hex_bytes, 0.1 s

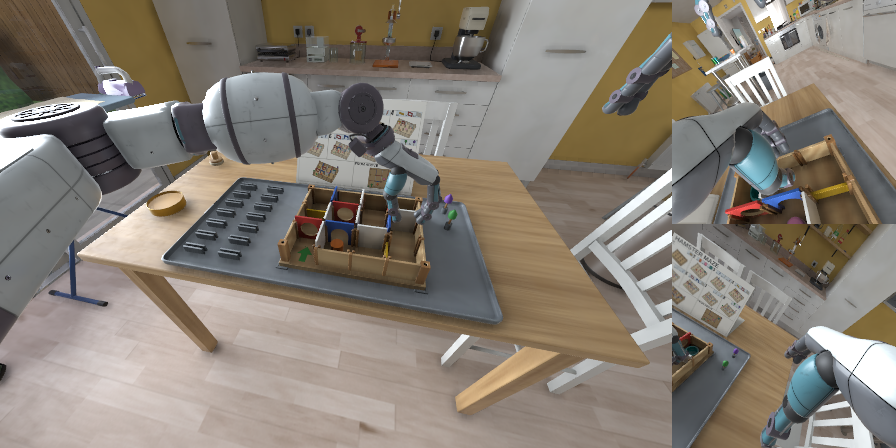R 449 108 345, 0 100 0, 21 0 98, 119, tips 21 -14 152, 30 130 154, 6 130 155. L 167 342 409, 7 99 -12, -100 8 6, 30, tips 21 -33 153, 29 -83 155, 5 -83 155. Base. Head 12 42. Camera 476, 0 67 74, 100 0 0

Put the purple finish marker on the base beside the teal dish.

8008008008008008000008008008008008008008008008007397317F77EF7E177DBF7800800800800800800800800800800800800800800
